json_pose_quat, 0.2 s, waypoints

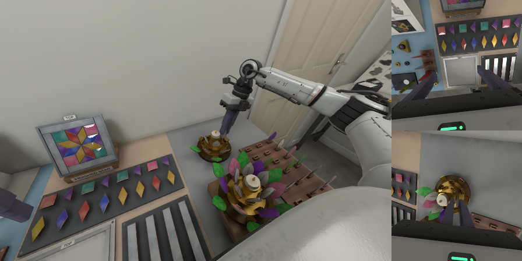R 482 -349 91, -1 26 -97, 2 -97 -26, 15. L 350 270 219, 0 0 -100, 0 -100 0, 128. Base. Camera 145 -37 478, 67 -33 -66, -44 -90 0
{"right": {"position": [0.482, -0.349, 0.091], "rotation": [0.130, -0.991, -0.012, 0.002], "gripper": 0.015}, "left": {"position": [0.350, 0.270, 0.219], "rotation": [0.000, 1.000, 0.001, 0.000], "gripper": 0.128}, "base": [0.000, 0.000, 0.000]}

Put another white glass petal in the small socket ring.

{"right": {"position": [0.483, -0.350, 0.093]}}
